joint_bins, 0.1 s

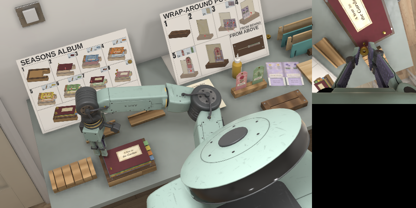R joints 27 95 -78 103 -82 101 -160, 677 200 101, 0 0 -100, -83 55 0, 20. Torso joints 617. Base. Camera -244 268 1337, 62 -19 -76, -39 -92 -9

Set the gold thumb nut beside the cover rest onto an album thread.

130 127 127 130 127 127 128 26 128 128 128 128
